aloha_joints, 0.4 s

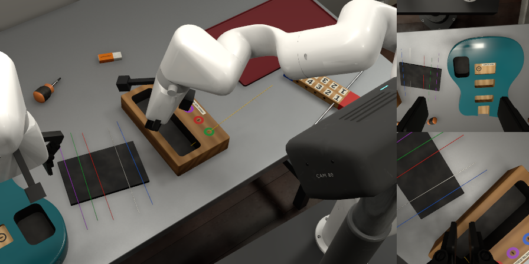R joints 60 -6 -23 128 1 43 -13, 451 -36 113, 17 19 -97, 75 -67 0, 16. L joints 58 -45 -28 119 -20 101 -147, 338 299 288, 0 0 -100, 0 100 0, 89. Camera -248 387 1164, 47 -37 -80, -54 -84 7
[1.005, -0.783, -0.496, 2.084, -0.350, 1.765, -2.573, 1.00, 1.041, -0.106, -0.406, 2.243, 0.020, 0.743, -0.224, 0.18]

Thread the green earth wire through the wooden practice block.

[1.005, -0.784, -0.497, 2.084, -0.350, 1.765, -2.573, 1.00, 1.088, 0.156, -0.317, 2.008, -0.236, 0.657, 0.688, 0.18]
